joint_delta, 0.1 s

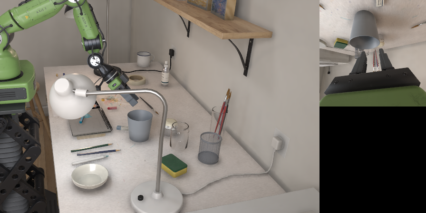R joints 9 55 0 116 13 -35 12, 514 -140 157, 64 -29 -71, 34 94 -8, 38. Torso joints 291. Camera 162 -1396 764, 31 84 -43, 95 -32 6

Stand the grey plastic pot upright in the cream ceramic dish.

R469520506495537493545500
